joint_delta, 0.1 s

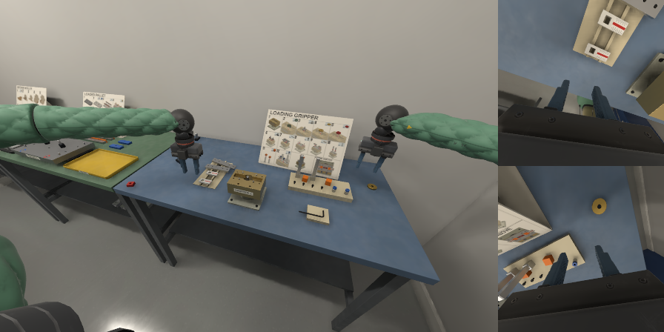R joints 96 54 -94 99 -87 90 -116, 807 -331 135, 0 0 -100, -32 -95 0, 52. L joints 117 68 -120 119 99 -84 52, 637 387 120, -7 1 -100, 7 -100 -1, 44. Torso joints 619. Base. Camera 148 21 545, 79 19 -58, 23 -97 0

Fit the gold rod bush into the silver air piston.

R480510490467486478497500 L514552483490477491470500
